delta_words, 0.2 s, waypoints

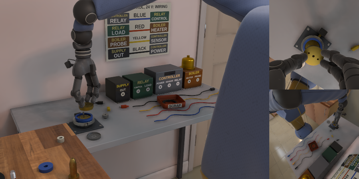R -194 420 1066, 1 100 0, 46 0 89, 33, tips 0 -28 176, 15 27 178, -15 27 178. Camera 1295, 0 33 94, 100 0 0

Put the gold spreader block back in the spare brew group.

R left 13 down 6 away 1 tipaway 0 close 15t500527489i500479493m500479493
